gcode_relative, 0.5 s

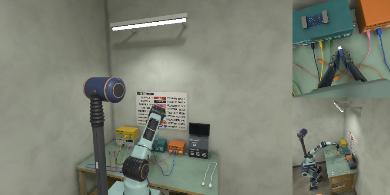R 692 130 820, 37 3 -93, 6 -100 0, 14. Base. Camera -753 -380 1510, 92 37 -15, 37 -93 -3

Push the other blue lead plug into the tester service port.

G91 G1 X35.4 Y5.3 Z-24.7 A0.4 B0.1 C-2.5 S0.2
